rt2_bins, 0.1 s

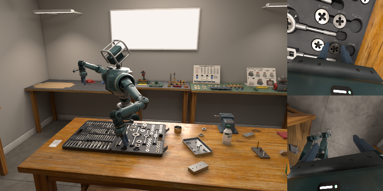R 301 -368 241, 0 1 -100, 0 -100 -1, 110. L 250 704 42, -25 18 -95, 58 81 0, 37. Base. Camera 708 1869 756, -43 -85 -29, -89 45 -1

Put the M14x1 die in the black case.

0 128 128 128 128 128 128 0 128 128 130 128 128 128 193 128 128 128
